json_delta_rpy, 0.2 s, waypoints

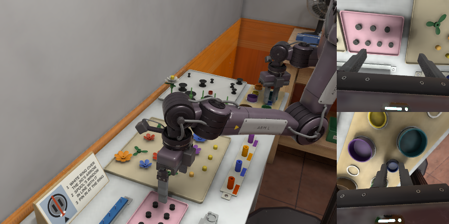R 257 -205 37, 0 0 -100, -79 -62 0, 24. L 380 481 91, 0 0 -100, 0 -100 0, 110. Base. Camera 149 1059 662, 35 -79 -51, -90 -43 5

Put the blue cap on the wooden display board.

{"right": {"position": {"x": 0.1, "y": 0.0, "z": -0.1}, "rotation": {"roll": 0.1, "pitch": -0.1, "yaw": 0.0}, "grip": 0.35}, "left": {"position": {"x": -0.1, "y": 0.2, "z": 0.0}, "rotation": {"roll": 0.0, "pitch": -0.1, "yaw": 0.0}}}
